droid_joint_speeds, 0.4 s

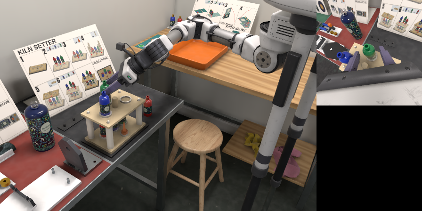R joints 9 90 -85 120 -134 75 71, 627 447 1007, 54 54 -65, 70 -71 0, 58. Torso joints 636. Camera -136 999 1564, 56 -60 -57, -72 -69 3

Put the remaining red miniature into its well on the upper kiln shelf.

[0.13, 0.07, 0.10, 0.46, 0.12, 0.65, 0.59, 0.48, -0.003]
